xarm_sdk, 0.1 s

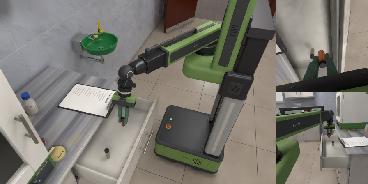R 352 618 217, -3 34 -94, -100 -9 0, 21. Camera 25 1224 1032, 27 -69 -67, -93 -36 -2
arm.set_servo_cartesian([352.0, 617.8, 217.3, 179.9, 20.1, -84.9])
arm.set_gripper_position(159)

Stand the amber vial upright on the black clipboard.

arm.set_servo_cartesian([351.8, 618.0, 237.2, 180.0, 19.2, -84.9])
arm.set_gripper_position(107)
